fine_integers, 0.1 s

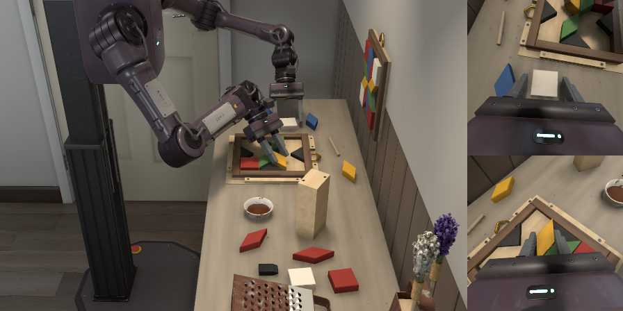R 478 -100 38, 50 -48 -72, -69 -72 0, 37. L 512 142 25, 8 -65 -76, -99 -11 0, 70. Base. Camera 432 -1502 939, -5 84 -54, 100 5 -2
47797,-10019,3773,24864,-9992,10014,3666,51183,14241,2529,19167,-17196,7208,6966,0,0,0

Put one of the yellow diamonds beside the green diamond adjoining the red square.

47832,-10071,3702,24842,-10018,9996,5166,51115,14236,2527,19157,-17171,7183,2966,-11,-20,0
